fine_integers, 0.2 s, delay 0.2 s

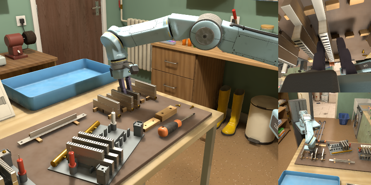R 715 -162 69, -19 15 -97, -61 -79 0, 21. Base. Camera 616 791 476, 4 -92 -40, -100 -5 1
71474,-16180,6919,-28785,9787,3594,2099,0,0,0

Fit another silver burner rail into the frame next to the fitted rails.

71474,-16186,6924,-28733,9910,3588,0,-1,-6,2
